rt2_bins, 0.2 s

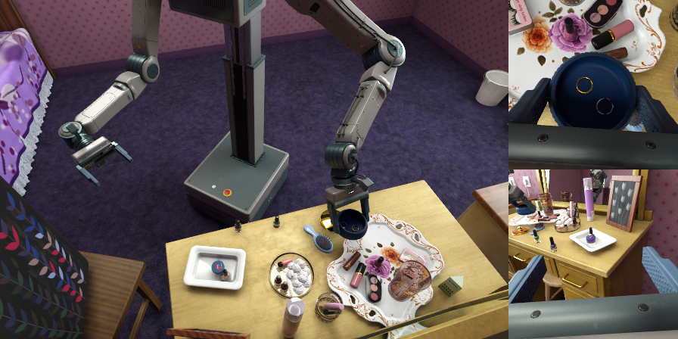R 670 8 942, 17 98 -10, 99 -17 0, 106. L 440 695 863, 35 45 -82, 79 -61 0, 90. Camera 972 683 1655, -55 -32 -77, -50 87 -1

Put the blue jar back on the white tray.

0 128 128 128 128 128 128 8 110 160 117 128 128 145 69
